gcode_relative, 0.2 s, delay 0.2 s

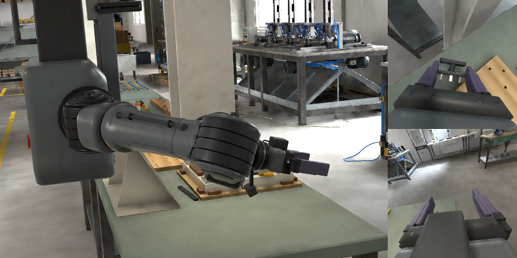R 537 -201 213, 97 0 -26, 0 -100 0, 94. L 259 978 58, 45 45 -77, 71 -71 0, 63. Base. Camera -17 -1402 575, 22 96 -20, 97 -23 -6

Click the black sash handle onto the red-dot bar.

T2 G91 G1 X0.4 Y0.2 Z0.3 A0.0 B0.0 C0.0 S53.2
